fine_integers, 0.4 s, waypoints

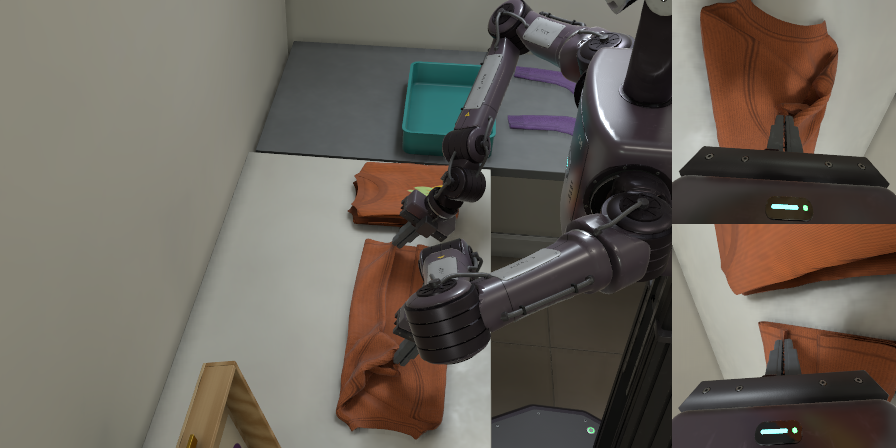R 426 -185 38, 59 0 -81, -81 -1 -59, 2. L 387 140 50, 43 0 -90, 90 3 43, 2. Base. Camera 328 1131 1245, 13 -74 -66, -99 -17 -1
42625,-18523,3796,-18771,18541,-6086,169,38677,13999,4970,19458,19944,4402,190,0,0,0

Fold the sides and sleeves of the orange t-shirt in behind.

42204,-18611,2940,-18417,18196,-6536,0,38126,14295,4089,19207,19672,4804,0,-3,6,-3
